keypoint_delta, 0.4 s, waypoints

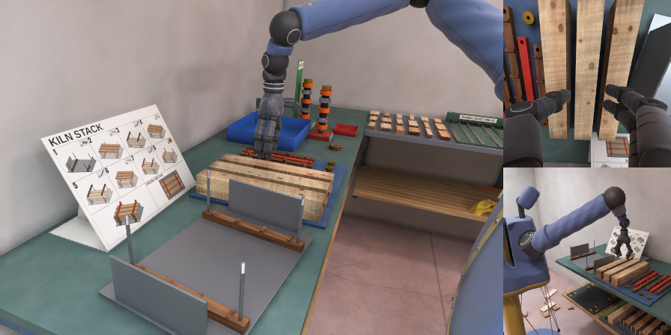R 72 354 1000, 0 100 0, -37 0 -93, 59, tips 0 -41 177, 15 40 178, -15 40 178. Base. Camera 1372, 2 39 92, 100 -5 0

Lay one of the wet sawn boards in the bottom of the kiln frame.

R500580501501500504498500495t500500500i500501500m500501500 B500500500
